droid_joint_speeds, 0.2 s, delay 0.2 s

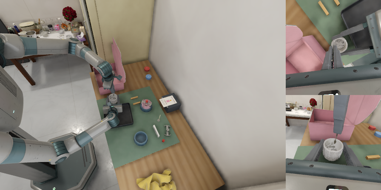R joints 12 -6 -13 85 -118 67 -73, 579 132 53, 23 91 -34, 97 -24 1, 65. L joints 59 30 -73 104 56 -98 39, 589 144 111, 11 8 -99, -47 -87 -12, 3. Torso joints 823. Base. Camera 488 -554 989, 27 54 -80, 92 -38 6

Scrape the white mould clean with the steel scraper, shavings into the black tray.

[0.00, 0.00, 0.00, -0.01, 0.00, 0.00, 0.00, 0.57, -0.17, -0.05, -0.07, -0.20, -0.18, 0.18, 0.02, 1.00, 0.000, 0.000, 0.000, 0.00]
